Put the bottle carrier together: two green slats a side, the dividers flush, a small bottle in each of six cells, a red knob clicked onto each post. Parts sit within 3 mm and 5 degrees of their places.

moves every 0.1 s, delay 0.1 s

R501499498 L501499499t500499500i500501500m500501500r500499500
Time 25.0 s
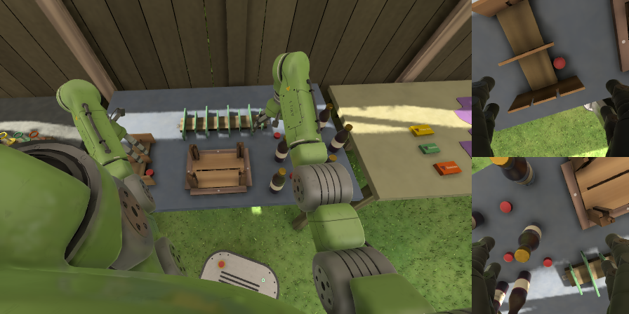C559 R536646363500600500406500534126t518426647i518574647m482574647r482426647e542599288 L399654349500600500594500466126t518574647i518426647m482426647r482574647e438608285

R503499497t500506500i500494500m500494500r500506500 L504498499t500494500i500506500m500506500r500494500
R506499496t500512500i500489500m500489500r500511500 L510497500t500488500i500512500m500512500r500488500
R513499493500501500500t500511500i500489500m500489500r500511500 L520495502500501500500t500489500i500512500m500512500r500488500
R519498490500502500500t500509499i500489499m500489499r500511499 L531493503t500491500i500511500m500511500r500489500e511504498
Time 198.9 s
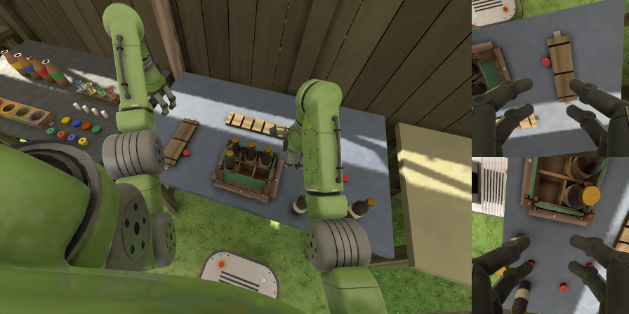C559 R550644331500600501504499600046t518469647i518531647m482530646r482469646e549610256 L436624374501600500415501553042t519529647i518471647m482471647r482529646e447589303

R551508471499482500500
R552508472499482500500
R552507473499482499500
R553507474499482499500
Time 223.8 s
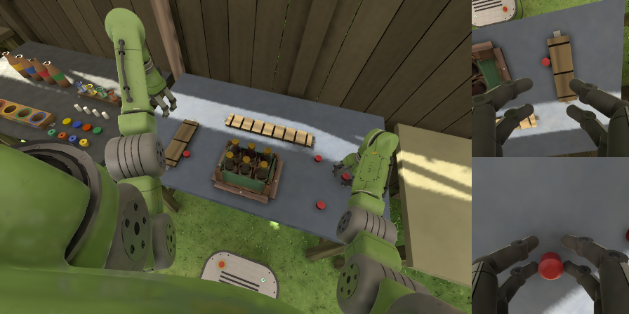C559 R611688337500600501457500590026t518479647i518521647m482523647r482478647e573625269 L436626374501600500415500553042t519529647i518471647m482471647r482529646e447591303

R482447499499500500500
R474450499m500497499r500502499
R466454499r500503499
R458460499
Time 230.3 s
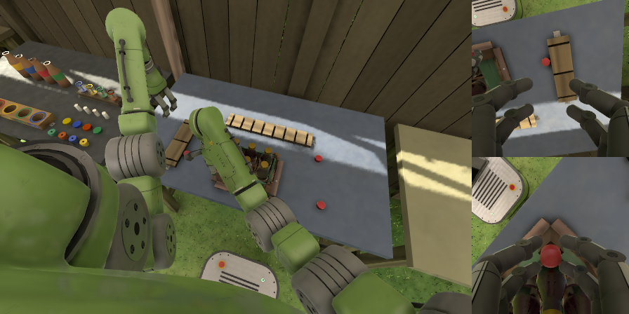C559 R479669340500600500457500590015t518486647i518517647m482517647r482481646e518621274 L436626374501600500415501553042t519529647i518471647m482471647r482529646e448591303

R501501498t500506500i500495500m500495500r500504500
R500501498t500506500i500495500m500495500r500506500
R500503498t500505500i500495500m500495500r500506500
R501505499i500495500m500495500r500505500
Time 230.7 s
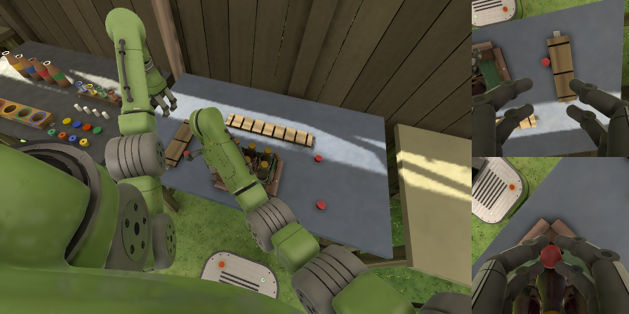C559 R479669340500600500457500590002t518493647i518512647m482511647r482486647e518621274 L436626374501600500415501553042t519529647i518471647m482471647r482529646e448591303

R502512498i500495500m500495500r500506500
R502519497i500494499m500495500r500502499
R503520496t500504498i500496498m500497498r500506498
R503517496t500507497i500491496m500492497r500512496
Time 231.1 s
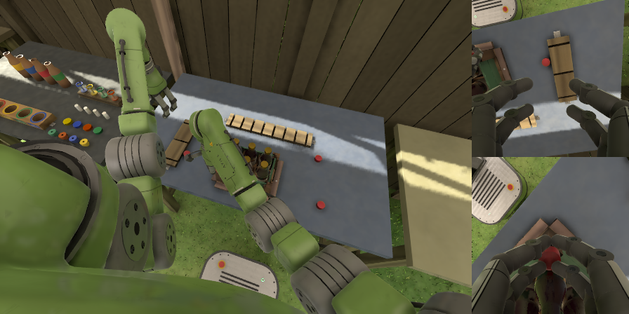C559 R479671341500600502457498590000t518494647i518508647m482508646r482486647e518622276 L436626375501600500415500553042t519529647i518471647m482471647r482529646e448592304

R503505497t500505497i500495497m500495498r500508498
R502492499t500504498
R501489501m500499500
R500491499i500495498
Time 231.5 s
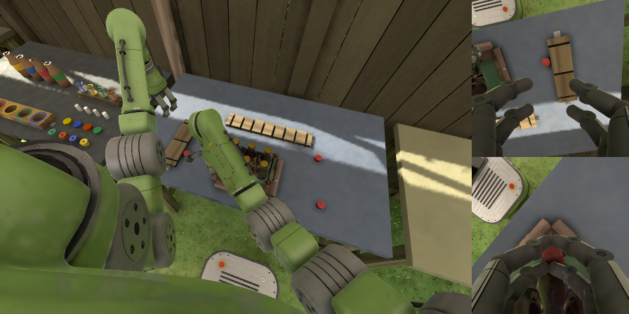C559 R479669340500600500457500590000t518496646i518508646m482505645r482491645e518621275 L436627375501600500415501553042t519529647i518471647m482471647r482529646e448591303

Ri500496498
hold
Rt500503498
R501499500
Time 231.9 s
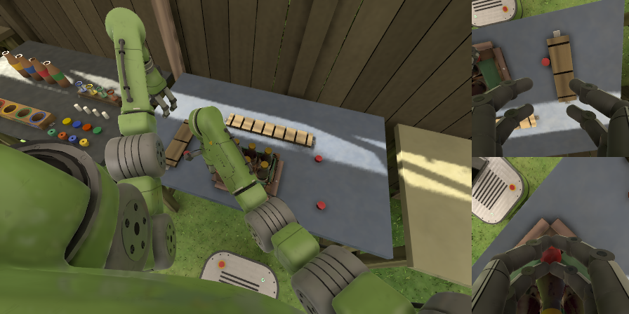C559 R479668340500600500457500590000t518496646i518508646m482505645r482492645e518621274 L436626374501600500415500553042t519529647i518471647m482471647r482529646e448591303

hold
R501499501t500503499
hold
hold
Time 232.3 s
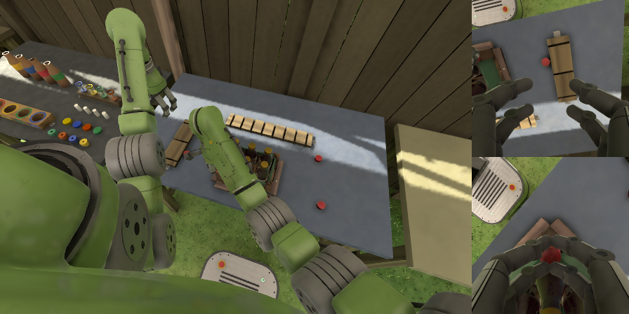C559 R479668340500600500457500590000t518495646i518508646m482505645r482492645e518621274 L436627374501600500415501553042t519529647i518471647m482471647r482529646e448591303

hold
R501492498t500500499i500499499m500501500r500501500
R503486496500499500500t500489500i500508500m500510501r500492501
R513485485500494500500t500478501i500518501m500520502r500483502
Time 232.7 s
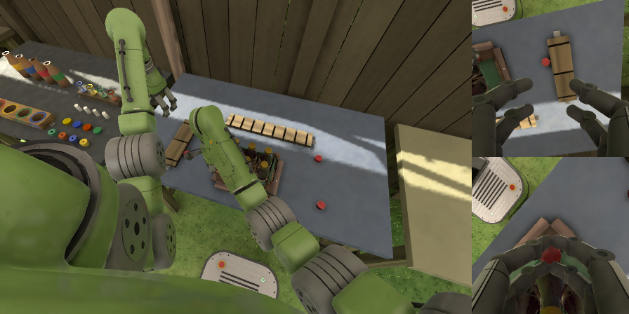C559 R480666340500600500457500590000t518495646i518509646m482506645r482491646e518620275 L436626374501600500415501553042t519529647i518471647m482471647r482529646e448591303

R525491472500490500500t500477501i500521501m500522502r500480501
R535498464500486500500m500516501
R542503463500484499500i500508500
R546506467499483499500
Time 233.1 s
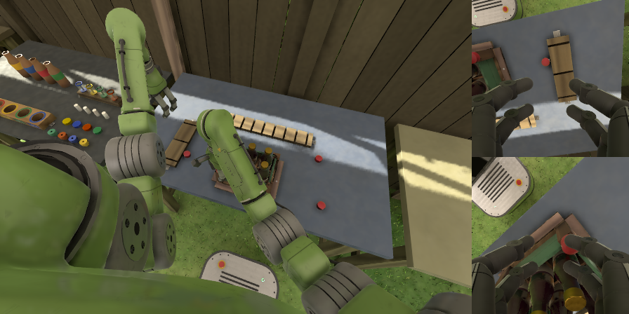C559 R490663329499600501444499583041t518471647i518528647m482527647r482473647e528627262 L437626374501600500415501553042t519529647i518471647m482471647r482529646e448591303

R548507471499482499500i500500499
R550508476499481499500t500501500i500499500
R552508480499481499500
R553508483499482499500
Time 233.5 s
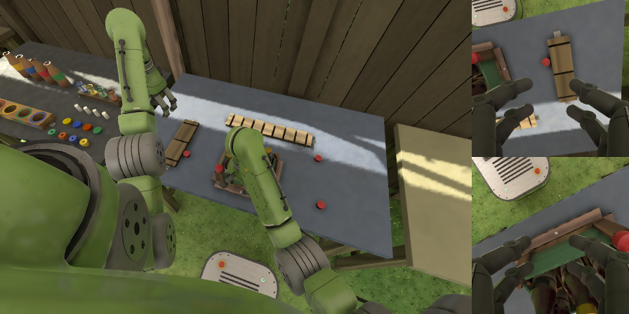C559 R509666318499600501424499565042t518471647i518529647m482529647r482471647e538630249 L436626375501600500415501553042t519529647i518471647m482471647r482529646e447591303

R554507485500482499500
R555507488500481499500
R556507491500481499500
R555508494499482499500
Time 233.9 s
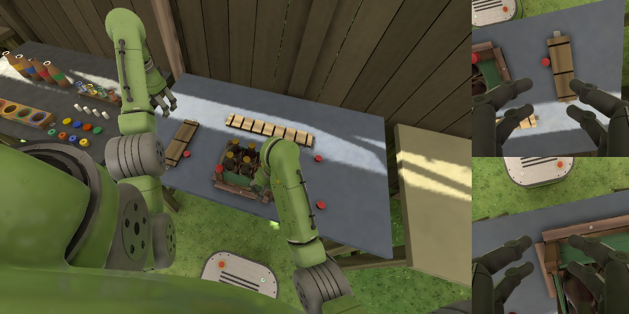C559 R531669312499600501410499544041t518471647i518529647m482529647r482471647e545631239 L436626375501600500415501553042t519529647i518471647m482471647r482529646e447591303

R556508496499482499500
R556507497500482499500
R556507497500482499500
R555507497500482499500
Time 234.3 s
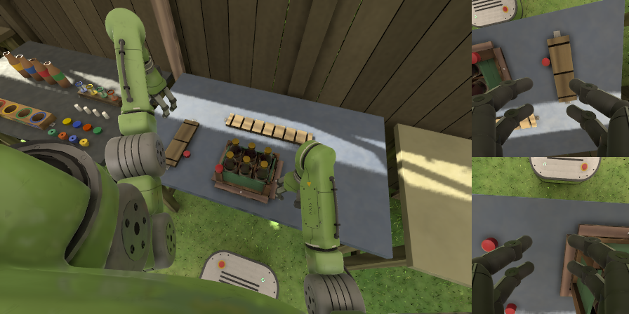C559 R553672311499600500402499519041t518471647i518529647m482529647r482471647e549631236 L436626375501600500415501553042t519529647i518471647m482471647r482529646e447591303

R556508497500482499500
R555511498501482499500
R551516498501483499500
R541527498500486499500
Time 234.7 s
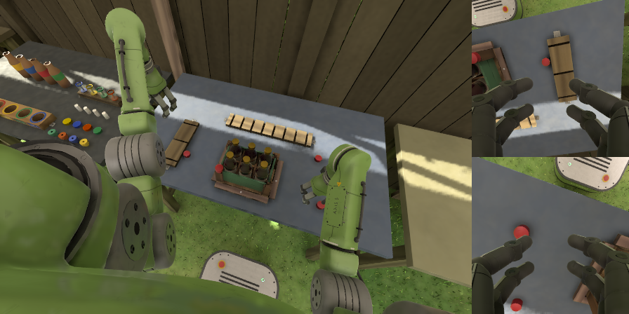C559 R575676310499600500400499494041t518471647i518529647m482529647r482471647e552630238 L436626375501600500415501553042t519529647i518471647m482471647r482529646e447591303

R530536498500491499500
R517533498500495499500
R506523499
R501512499
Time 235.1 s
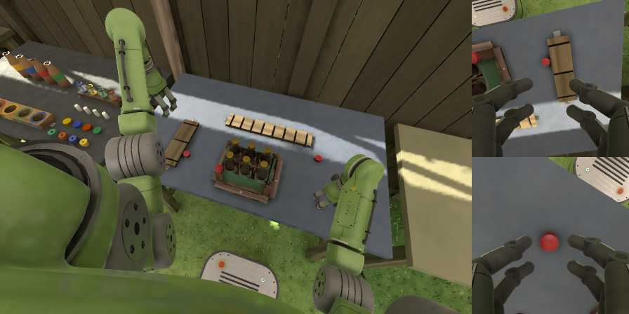C559 R586689309499600500402499482041t518471647i518529647m482529647r482471647e554634239 L436626374501600500415500553042t519529647i518471647m482471647r482529646e447591303

hold
hold
hold
hold
